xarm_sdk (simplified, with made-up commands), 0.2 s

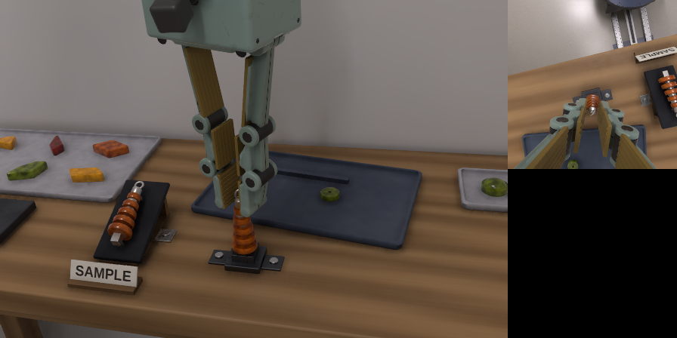R 598 -382 950, 0 0 -100, 37 93 0, 20. Camera 129 -532 1256, 83 24 -50, 23 -97 -7
arm.set_servo_cartesian([597.8, -381.6, 950.3, 180.0, 0.1, 158.4])
arm.set_gripper_position(95)

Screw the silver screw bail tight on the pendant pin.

arm.set_servo_cartesian([597.9, -381.5, 958.8, 180.0, 0.1, 158.5])
